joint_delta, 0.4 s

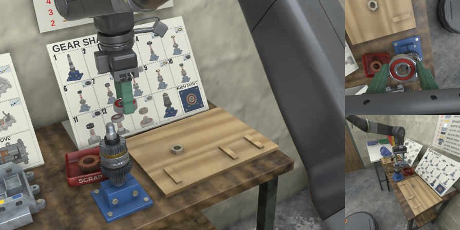R joints -10 48 56 0 76 -69, 690 41 235, 0 -1 -100, -98 19 0, 49. Torso joints 512. Camera 4 316 614, 76 -42 -50, -52 -85 -6

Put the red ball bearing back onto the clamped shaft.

R457493524502484542490
